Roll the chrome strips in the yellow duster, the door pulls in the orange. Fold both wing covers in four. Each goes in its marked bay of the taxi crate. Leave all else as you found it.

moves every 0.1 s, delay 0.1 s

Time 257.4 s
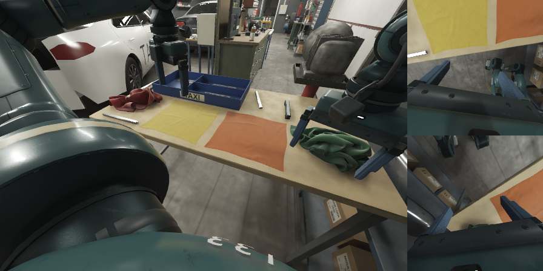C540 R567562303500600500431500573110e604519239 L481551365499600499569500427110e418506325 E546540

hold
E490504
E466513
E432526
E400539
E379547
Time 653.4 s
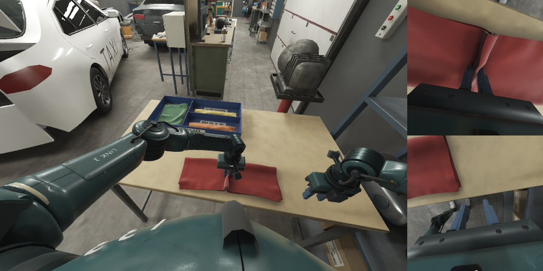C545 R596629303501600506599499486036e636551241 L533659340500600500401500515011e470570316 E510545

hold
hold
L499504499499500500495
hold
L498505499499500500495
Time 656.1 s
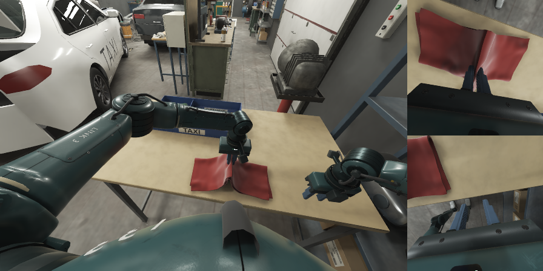C545 R596629303501600506599499486036e636551240 L533630340500600500401500514008e463552323 E510545

L500470500
L500471501499499499500
L500471501499498499500
L499471501500498500500e499482502
L500470501500498500500
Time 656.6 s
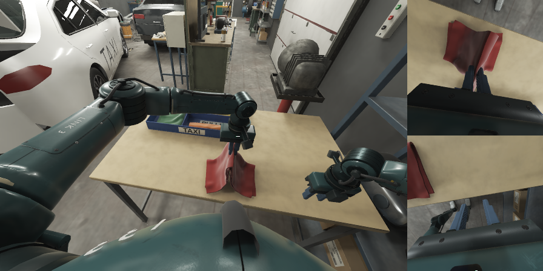C545 R596629303501600506599499486036e636551240 L533616340500600499401501513008e460546324 E510545

L500470501500498500500
L500470501500498500500
L499470501500498500500
L499470501500498500500
L500470501500498500500
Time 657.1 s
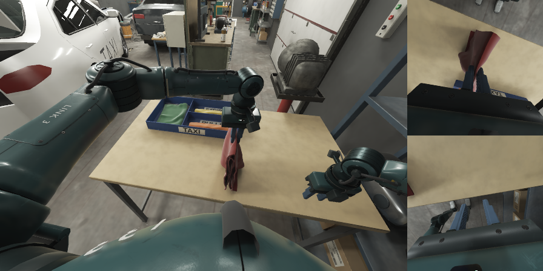C545 R596629303501600506599499486036e636551240 L532599341500600500400500509008e459537324 E510545

L500471501500498500500e502483499
L500474501499498501500e503484498
L500477501499498500500e501487498
L500483500
L499487500500499500500
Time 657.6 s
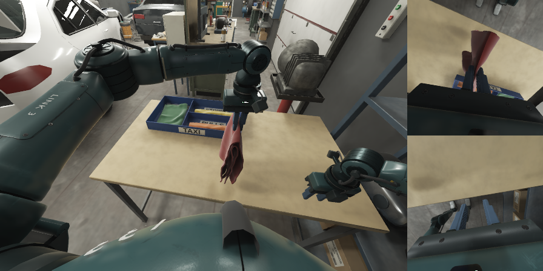C545 R596629303501600506599499486036e636551240 L532584342500600499400500506008e459529324 E510545

hold
L500498500
hold
hold
hold
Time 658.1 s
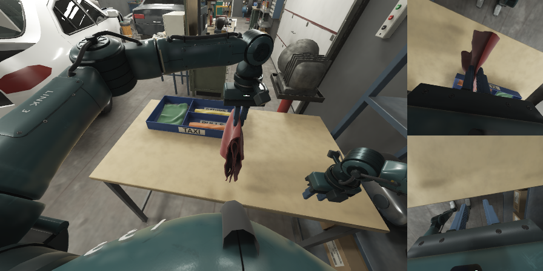C545 R596629303501600506599499486036e636551240 L532581341500600499400500506008e459528323 E510545

hold
hold
L500500500500499500500
hold
hold
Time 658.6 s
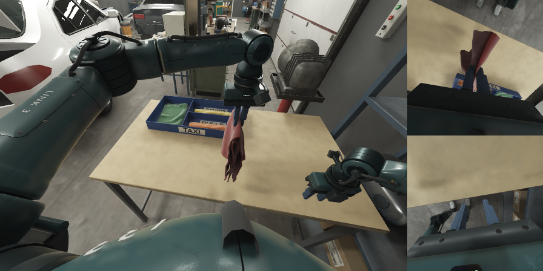C545 R596629303501600506599499486036e636551240 L532581341500600499400500505008e459528323 E510545

hold
hold
hold
B500503496
B501507488
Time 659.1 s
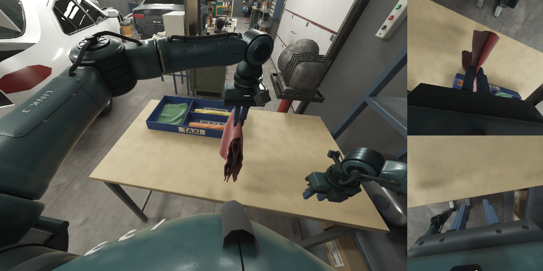C545 R596629303501600506599499486036e636551240 L532581341500600499400500505008e459528323 E510545

B503513480
B504518472
B505522465
L500500500 B506526458
B507530453
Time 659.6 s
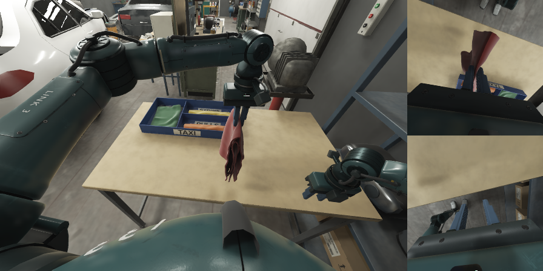C545 R596629303501600506599499486036e636551240 L532581342500600499400500505008e459528323 E510545

B507533448
B508534444
B509535442
B509536441
L500500501500501500500 B508536442
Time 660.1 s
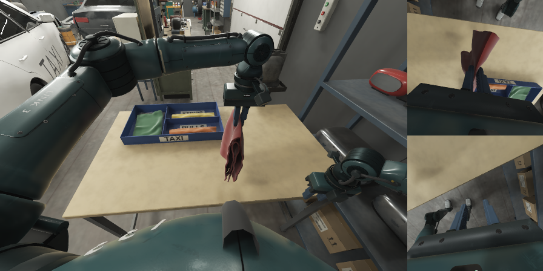C545 R596629303501600506599499486036e636551240 L532581342500600499400500504008e460528324 E510545

B508535443
B508534445
B508532449
L500500500 B507529454
B505525460
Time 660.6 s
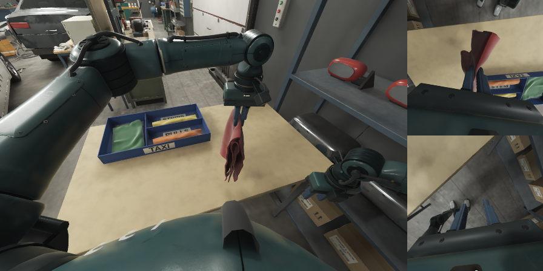C545 R596629303501600506599499486036e636551240 L532581342500600499400500505008e460528323 E510545

B504521467
B503516474
B502511482
B501506490
hold
